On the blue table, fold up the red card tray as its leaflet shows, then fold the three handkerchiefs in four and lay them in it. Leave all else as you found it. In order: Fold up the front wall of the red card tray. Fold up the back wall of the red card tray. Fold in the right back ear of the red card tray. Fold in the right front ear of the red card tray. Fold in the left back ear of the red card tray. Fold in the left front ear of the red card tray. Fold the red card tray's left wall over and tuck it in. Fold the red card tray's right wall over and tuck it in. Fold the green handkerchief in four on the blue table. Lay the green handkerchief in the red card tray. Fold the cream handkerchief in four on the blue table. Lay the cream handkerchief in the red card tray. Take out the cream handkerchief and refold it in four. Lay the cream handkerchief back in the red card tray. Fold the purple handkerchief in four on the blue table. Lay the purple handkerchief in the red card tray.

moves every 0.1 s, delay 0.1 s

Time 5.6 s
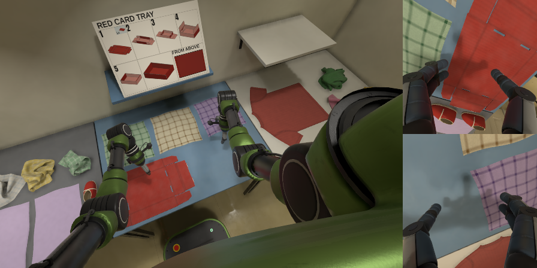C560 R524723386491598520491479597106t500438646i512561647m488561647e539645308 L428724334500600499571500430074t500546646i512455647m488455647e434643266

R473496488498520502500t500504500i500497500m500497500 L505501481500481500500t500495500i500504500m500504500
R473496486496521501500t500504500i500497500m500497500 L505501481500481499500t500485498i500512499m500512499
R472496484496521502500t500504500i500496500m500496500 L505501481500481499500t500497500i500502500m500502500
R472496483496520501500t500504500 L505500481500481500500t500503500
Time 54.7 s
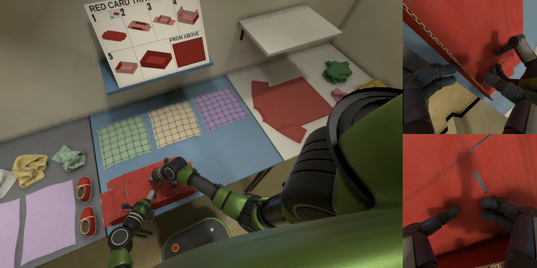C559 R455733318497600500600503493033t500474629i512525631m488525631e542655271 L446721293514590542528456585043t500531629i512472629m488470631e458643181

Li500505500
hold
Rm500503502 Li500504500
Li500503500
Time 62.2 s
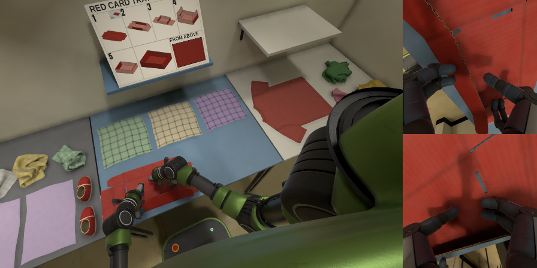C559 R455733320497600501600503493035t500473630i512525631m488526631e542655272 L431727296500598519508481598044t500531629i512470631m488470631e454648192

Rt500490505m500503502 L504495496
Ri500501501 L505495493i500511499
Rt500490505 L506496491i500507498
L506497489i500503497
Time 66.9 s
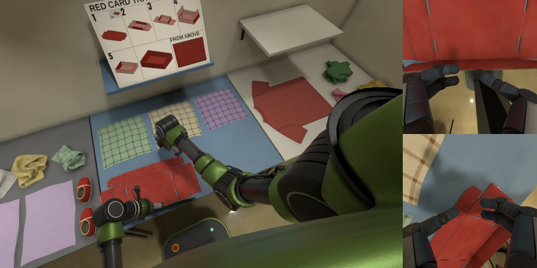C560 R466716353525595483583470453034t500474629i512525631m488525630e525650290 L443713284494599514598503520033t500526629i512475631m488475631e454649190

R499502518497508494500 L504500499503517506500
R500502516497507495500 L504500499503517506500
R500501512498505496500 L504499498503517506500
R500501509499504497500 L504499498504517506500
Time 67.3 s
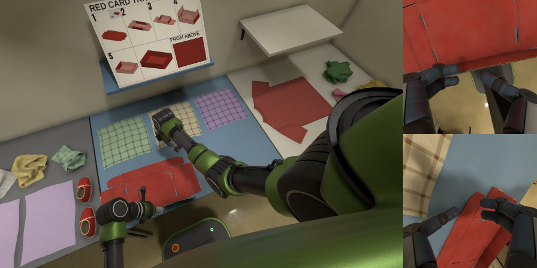C560 R465718359531592476574461446034t500474629i512525631m488525630e517645300 L445713284490597520599511497033t500526629i512475631m488475631e452648189

L504500498504517506500
L505500499503517506500
L504500499503517506500
L504500500502517506500
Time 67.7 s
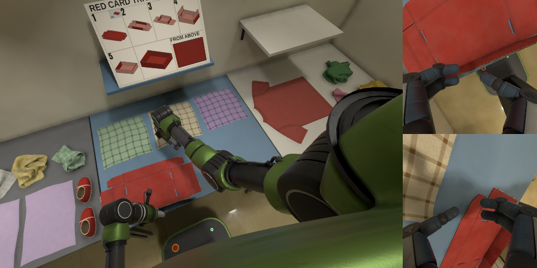C560 R465718361532591475572459444034t500474629i512525631m488525630e516643302 L446713284488596527596519477033t500526629i512475631m488475631e450648188

L503501499501517506500
L502501500500517506500
L502502499499517507500
L502502499498517507500
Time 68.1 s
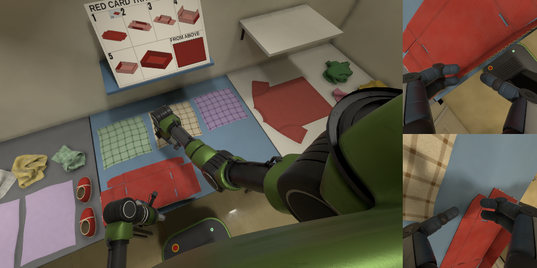C560 R465718361532591475572459444034t500474629i512525631m488525630e516643302 L446713284487594531587526458033t500526629i512475631m488475631e448649189

L502502499498517507500
L502502500498517506500
L502502500498517506500
L502502500498517506500
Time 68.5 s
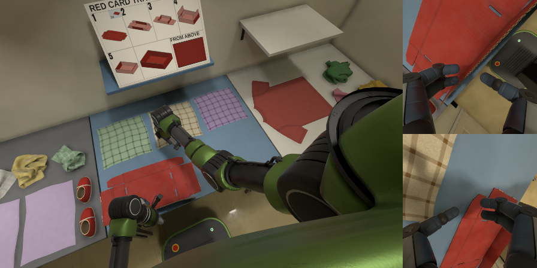C560 R465718361532591475572459444034t500474629i512525631m488525630e516643301 L447714284486594532574531441033t500526629i512475631m488475631e446649191

L501502499499517507500
L502502499499517507500
L502502499499517507500
L502503500498517506500
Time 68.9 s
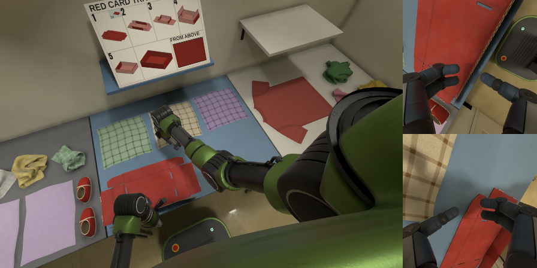C560 R465718361532591475572459444034t500474629i512525631m488525630e516643301 L447715284485593533560535428033t500526629i512475631m488475631e444650192

L501509502498516505500
L500516503499514504500
L498523504499512503500
L498526505500510502500
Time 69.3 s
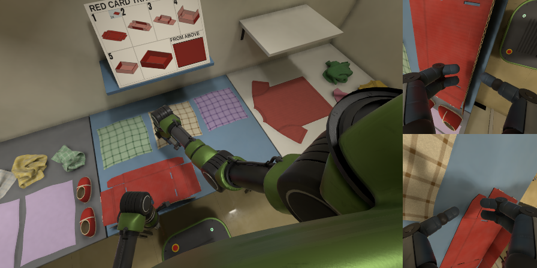C560 R465718361532591475572459444034t500474629i512525631m488525630e516643301 L447719285486593535540537417033t500526629i512475631m488475631e443651195

L498523505500507501500
L499517504500505501500
L500510502
hold
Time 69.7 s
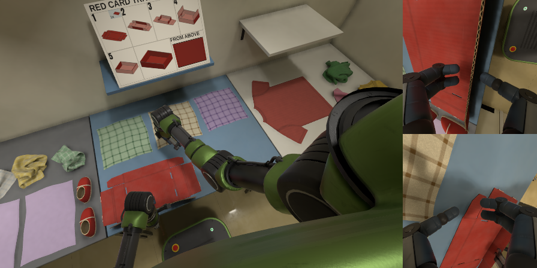C560 R465718361532591475572459444034t500474629i512525631m488525630e516643301 L447726287487593535533538413033t500526629i512475631m488475631e443651197

hold
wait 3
L501499499
L502499498
hold
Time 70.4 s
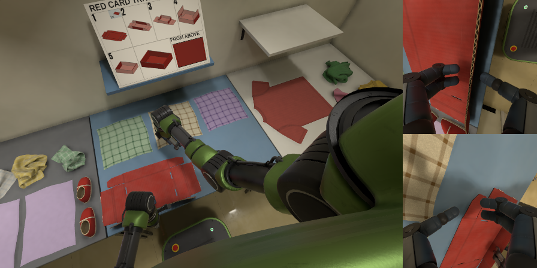C560 R465718361532591475572459444034t500474629i512525631m488525630e516643301 L447727287487593535532538413033t500526629i512475631m488475631e443652198

L501499498
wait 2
Lt500498500i500502500m500502500
Lt500495500i500505500m500505500
Li500505500
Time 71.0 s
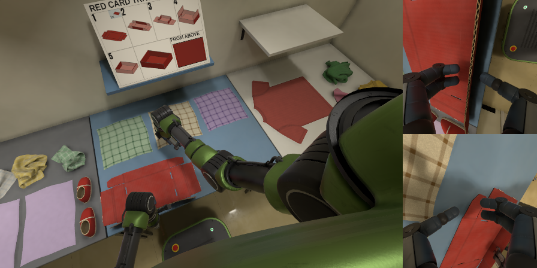C560 R465718361532591475572459444034t500474629i512525631m488525630e516643301 L447727286487593535532538413030t500524629i512477631m488477631e443651198

Lt500495500i500505500m500505500
Lt500495500i500505500m500505500
Lt500495500i500505500m500505500
Lt500495500i500505500m500505500
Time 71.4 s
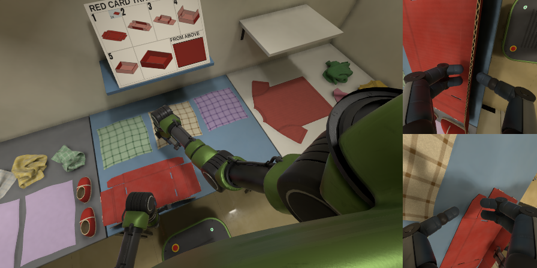C560 R465718361532591475572459444034t500474629i512525631m488525630e516643301 L447727286487593535532538413018t500518629i512483631m488483631e443651198

Lt500495500i500505500m500505500
Lt500495500i500505500m500505500
Lt500495500i500505500m500505500
Lt500495500i500505500m500505500
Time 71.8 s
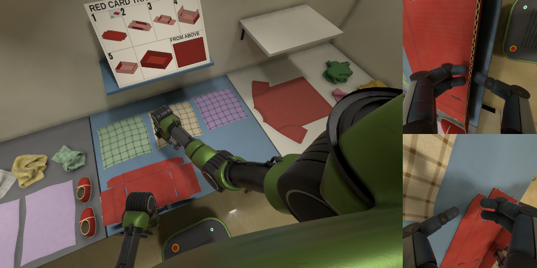C560 R465718361532591475572459444034t500474629i512525631m488525630e516643301 L447727286487593535532538413006t500512629i512489631m488488631e443651198

Lt500495500i500505500m500505500
Lt500495500i500505500m500505500
Lt500499499i500501499m500501499
Lt500494496i500504497m500504497
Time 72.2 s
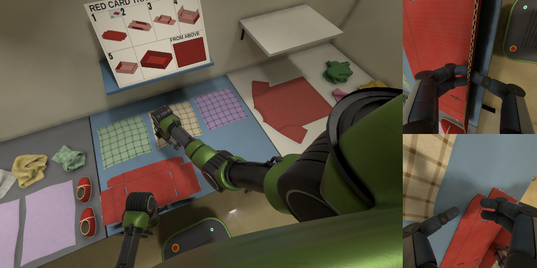C560 R465718361532591475572459444034t500474629i512525631m488525630e516643301 L447727286487593535532538413000t500509630i512492632m488492631e443651198

Lt500490492i500508495m500507495
Lt500487490i500510494m500510494
hold
Lt500489492
hold
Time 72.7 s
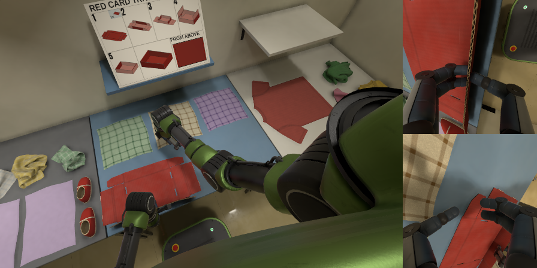C560 R465718361532591475572459444034t500474629i512525631m488525630e516643301 L447727286487593535532538413000t500507628i512493630m488493630e443651198

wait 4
L502499500
L504499501502500501500
L507499503503500501500
L509499504504500502500
L511499505505499502500
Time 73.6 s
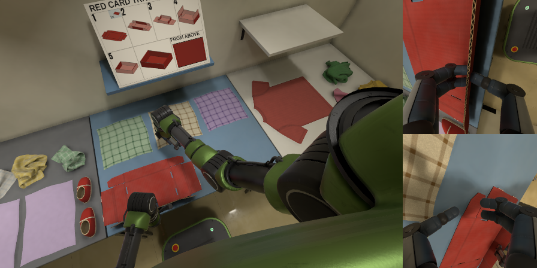C560 R465718361532591475572459444034t500474629i512525631m488525630e516643301 L449727288486591538532540414000t500507628i512493630m488493630e442651197

L513500506506499502500
L513500506506499502500
L514499506506500502500
L514499506506500503500
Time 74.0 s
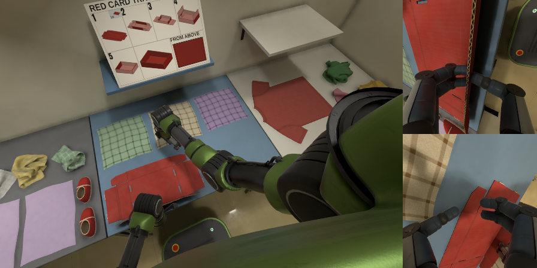C560 R465718361532591475572459444034t500474629i512525631m488525630e516643301 L453727290483588544531547418000t500507628i512493630m488493630e439651197

L514499506507499503500
L514499507507499502500
L513499507507499502500
L513499507506500502500
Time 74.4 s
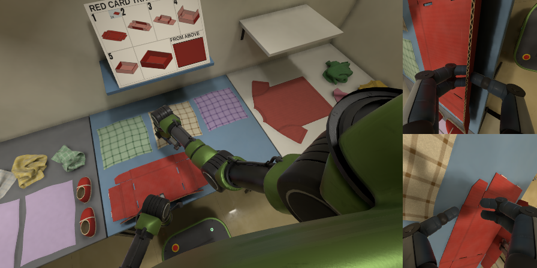C560 R465718361532591475572459444034t500474629i512525631m488525630e516643301 L457727293480584551531554422000t500507628i512493630m488493630e437651198

L514499506506500502500
L514499506507499502500
L514499506507499502500t500490494i500510494
L514499507507499502500
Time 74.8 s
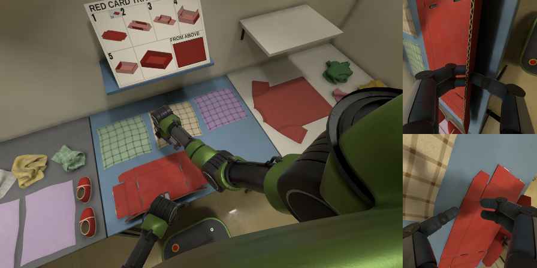C560 R465718361532591475572459444034t500474629i512525631m488525630e516643301 L461726295477580556530560426000t500507628i512493630m488493630e435652200

L514499507506500502500
L514499507506500503500
L514499506506500503500
L513500505506499502500
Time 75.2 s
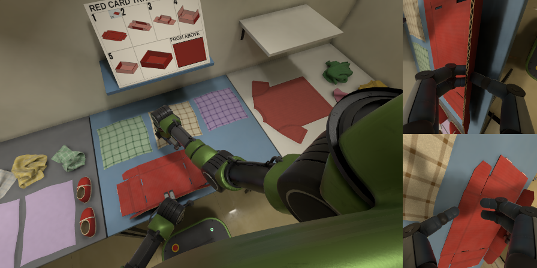C560 R465718361532591475572459444034t500474629i512525631m488525630e516643301 L467726298474574562528567432000t500507628i512493630m488493630e433652203

L511500505506499501500
L509499504505500501500
L507499503503500501500
hold
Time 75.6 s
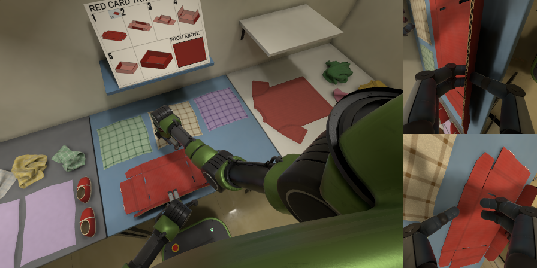C560 R465718361532591475572459444034t500474629i512525631m488525630e516643301 L470726300473570566527572436000t500507628i512493630m488492630e433653206

hold
hold
L501500499502500501500
L501500499504500502500
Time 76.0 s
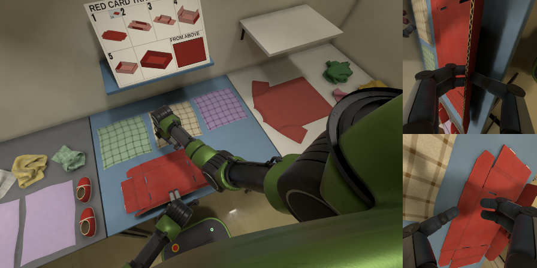C560 R465718361532591475572459444034t500474629i512525631m488525630e516643301 L470726300472569567527572436000t500507628i512493630m488492630e433653206

L500500498506500503500
L500500498508500503500
L501500498510500504500
L502501498512500505500
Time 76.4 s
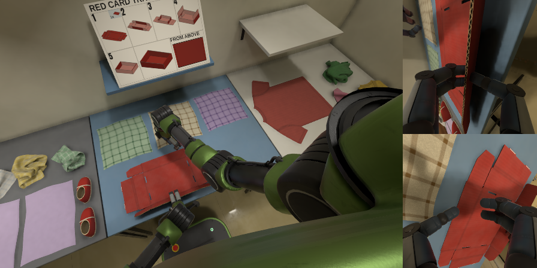C560 R465718361532591475572459444034t500474629i512525631m488525630e516644301 L470726300470562572524578443000t500507628i512493630m488492630e431652206

L502501498513500505500i500511493m500510493
L501501498513500505500
L500501498512500505500
L501501498510500505500
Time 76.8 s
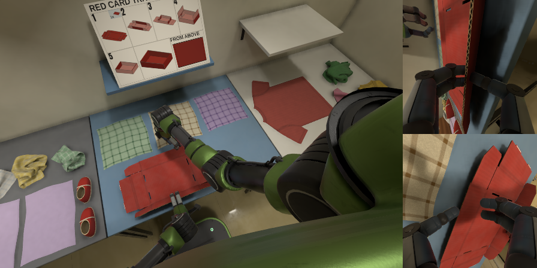C560 R465718361532591475572459444034t500474629i512525631m488525630e516643301 L470726300466549580519587455000t500507628i512493630m488493630e429652207

L501500499508501503500
L501500499506501502500
hold
L500500499502500501500
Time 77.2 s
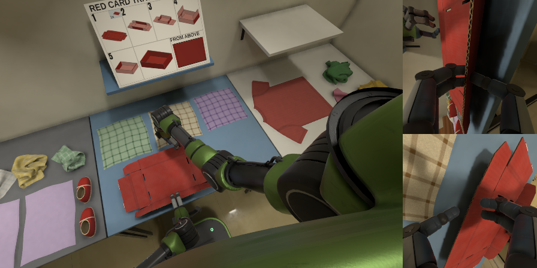C560 R465718361532591475572459444034t500474629i512525631m488525630e516643302 L470726300465541584516591462000t500507628i512493630m488492630e428652208

hold
hold
hold
Rt500495500i500505500m500504500 L500500500499500500500
L500500500498500500500
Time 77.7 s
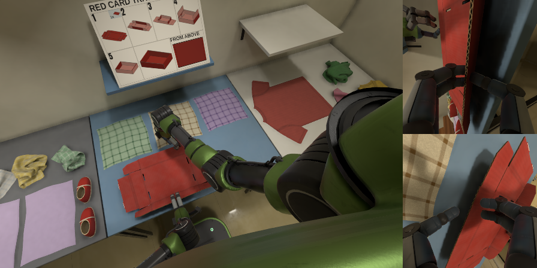C560 R465718361532591475572459444034t500474629i512525631m488525630e516643302 L470726300465541584516591462000t500507628i512493630m488492630e428652208

R501500499 L500500500497500499500t500491495
R501502499499499499500t500499500m500502500 L501499499496500498500
R500504500499499498500 L501498499495500498500
R499505500498499497500 L501498499494500498500
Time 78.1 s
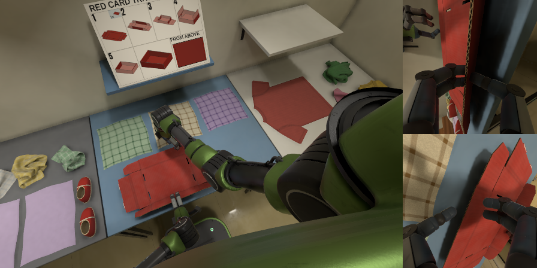C560 R465718361533591474572458445043t500469629i512529631m488529631e515643302 L470726300466545582518589458000t500507628i512493630m488493630e428652207

R499507500498498496500 L500499499495500498500
R500508500497498496500 L500499499496500498500
R500509500497498496500
R500509499497498496500
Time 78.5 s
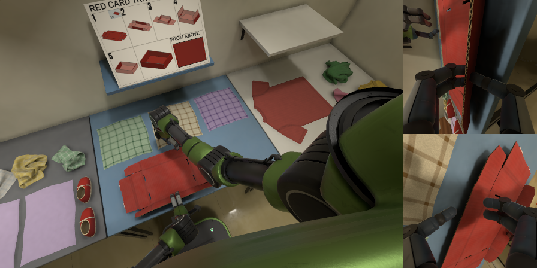C560 R465721361537589473571454447043t500469629i512529631m488529631e512641305 L470726300467551580520586453000t500507628i512493630m488493630e429652206

R500509498
R501510497
R502511496
R502511496500500500500
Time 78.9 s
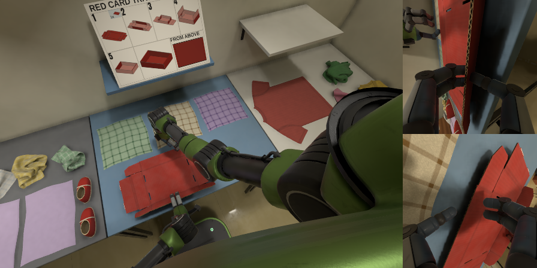C560 R465725361541587471570450450043t500469629i512530631m488530631e509638308 L470726299467552579520586453000t500507628i512493630m488493630e429652206

R503510495
R503508494
R504505491
R505502489
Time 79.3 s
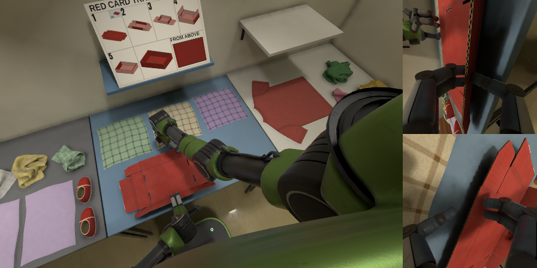C560 R466728360541586471570450450043t500469629i512530631m488529631e509638308 L470726299467551579520586453000t500507628i512493630m488493630e429652206

R506500487
R507500487
R506500488
R505499490
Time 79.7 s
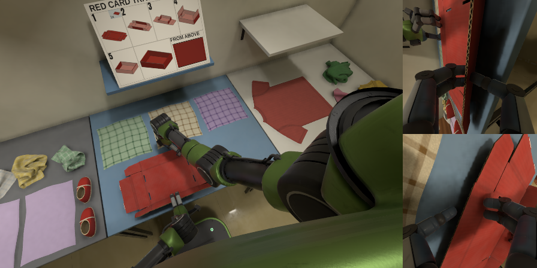C560 R468729355541587471570450450043t500469629i512530631m488530631e513642303 L470726300467551579520586453000t500507628i512493630m488493630e429652206

R504499492
R503499494
hold
hold
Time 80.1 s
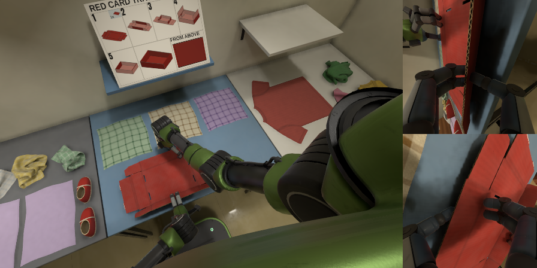C560 R469729353541587471570450450043t500469629i512530631m488530631e515643301 L470726300467551579520586453000t500507628i512493630m488493630e429652206

hold
L501499500499500500500
L501499500496500499500
L500499501493500497500
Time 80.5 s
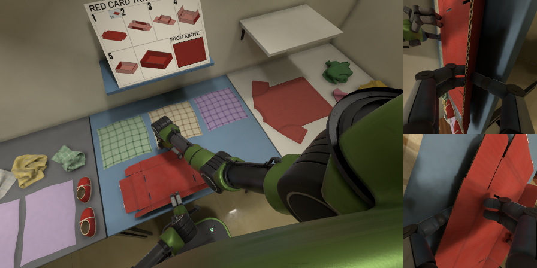C560 R469729353541587471570450450043t500469629i512530631m488530631e515643301 L470726300467553578520585451000t500507628i512493630m488493630e429652206

L500500501490500496500
L499500502488499495500
L499500502486499494500t500491496i500511492m500511493
L500499503485500493500
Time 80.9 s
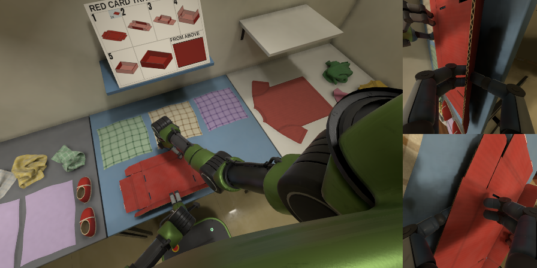C560 R469729353541587471570450450043t500469629i512530631m488530631e514643301 L470727300470565570525576440000t500507628i512493630m488493630e432652206

L500499503484500493500
L500499503484500493500
L499499502484500494500
L499499502486500494500
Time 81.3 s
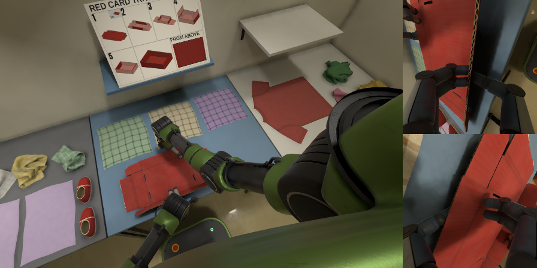C560 R469729353541587471570450450043t500469629i512530631m488530631e514643301 L470727301477580556531561427000t500508629i512493629m488493630e437653208

L499500502487500495500
L500500502490500496500
L500500501493500497500
hold
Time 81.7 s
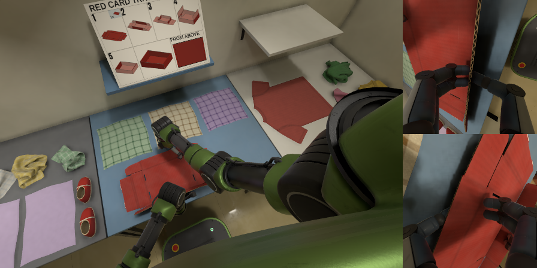C560 R469729353541587471570450450043t500469629i512530631m488530631e514643300 L470727301482587545534549420000t500508629i512493629m488493630e440654212

L500500499498500500500
hold
hold
hold
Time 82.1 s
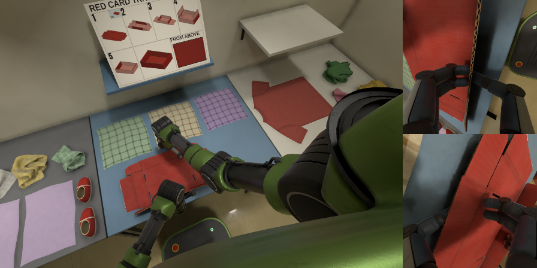C560 R469729353541586471570450450043t500469629i512530631m488530631e514643300 L470727301482588544534547419000t500508629i512493629m488493630e441654213

Lt500495497i500505497m500505497
Lt500501500i500501500m500501500
Lt500502500i500499500m500499500
Lt500503500i500497500m500497500
Lt500503499i500496499m500496499
Lt500508500i500492500m500492500
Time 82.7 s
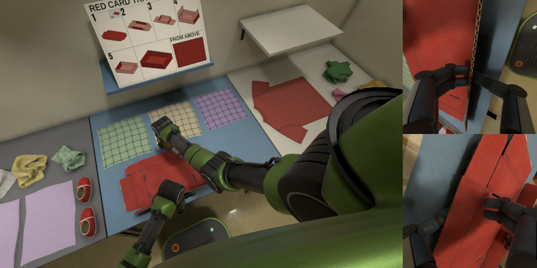C560 R469729353541587471570450450043t500469629i512530631m488530631e514643300 L470727301482588543534547419002t500511630i512492630m488492630e441654213

Lt500515500i500484501m500484501
Lt500521502i500478504m500479503
Lt500525513i500473515m500474514
Lt500525515i500477514m500477514
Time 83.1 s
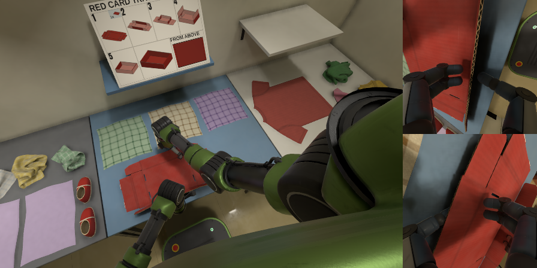C560 R469729353541587471570450450043t500469629i512530631m488530631e514643300 L470727301482588544534547419030t500525630i512477631m488477631e441654213

Lt500524512i500477510m500477511
Lt500521506i500485504m500486504
Lt500524503i500488502m500488502
Lt500530500
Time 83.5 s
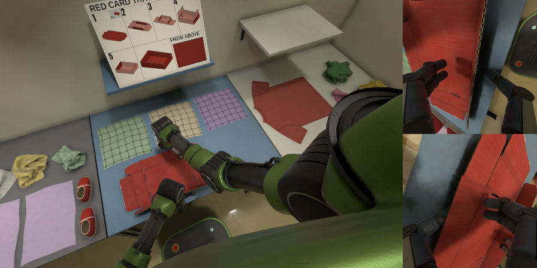C559 R469729353541587471570450450043t500469629i512530631m488530631e514643301 L470725302482588543534547418075t500539645i512447646m488448646e441654214

Lt500533498
Lt500536496m500498500
Lt500537494
Lt500539492
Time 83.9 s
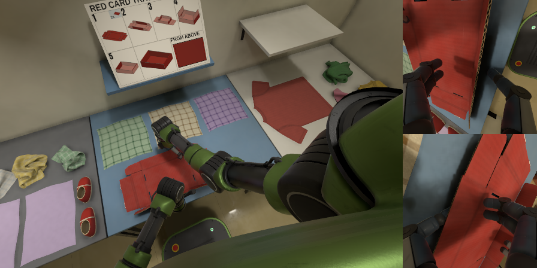C560 R469729353541586471570450450043t500469629i512530631m488530631e515643301 L470724303482589543534546418084t500543648i512442647m488443647e442654214

Lt500540491
Lt500542489
Lt500544488
Lt500544487
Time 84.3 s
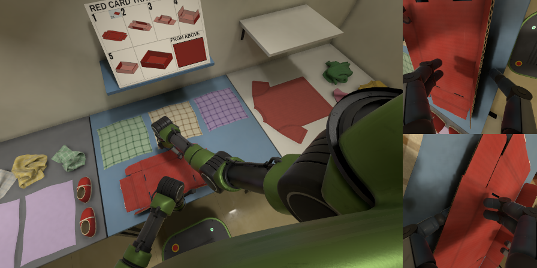C560 R469729353541586471570450450043t500469629i512530631m488530631e515643301 L470724303482589543534546418089t500548647i512442647m488442647e442654214

Lt500543487
hold
hold
Lt500539487
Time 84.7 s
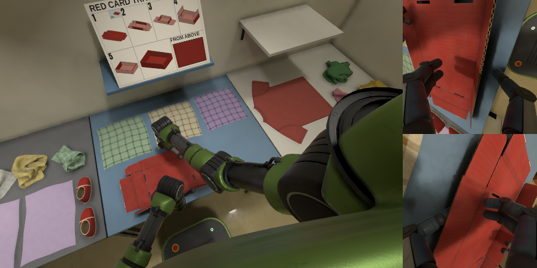C560 R469729353541587471570450450043t500469629i512530631m488530631e515643301 L470724303483589542534546418093t500552646i512442647m488442647e442654215

hold
hold
hold
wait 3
L500512491
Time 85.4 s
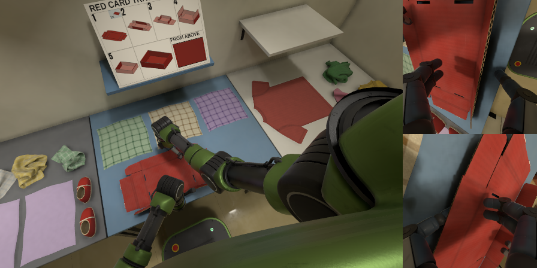C560 R469729353541587471570450450043t500469629i512530631m488530631e515643300 L470723303483589542534545418096t500556645i512442647m488442647e442654215

L501508490
L501502489
L502490492t500508498
L503476494503499500500t500479508
